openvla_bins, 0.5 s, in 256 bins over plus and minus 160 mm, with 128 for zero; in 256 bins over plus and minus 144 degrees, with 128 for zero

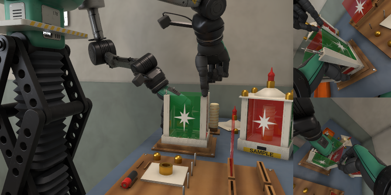R 154 -17 620, 0 99 13, 39 -12 91, 1, tips 15 35 124, 16 58 126, 6 44 75, -10 40 66, -21 39 60. L 95 100 703, 5 97 25, -95 -4 32, 41, tips 14 -5 126, 15 -78 128, 6 -45 63, -10 -43 56, -22 -42 51. Base. Camera 1028, 0 -99 -13

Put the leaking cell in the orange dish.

128 129 129 128 128 128 0 128 128 128 128 129 128 128 128 128 128 128 128 128 128 128 127 129 129 128 128 128 70 127 145 131 127 118 129 128 128 128 128 128 128 128 128 128 128 128 128
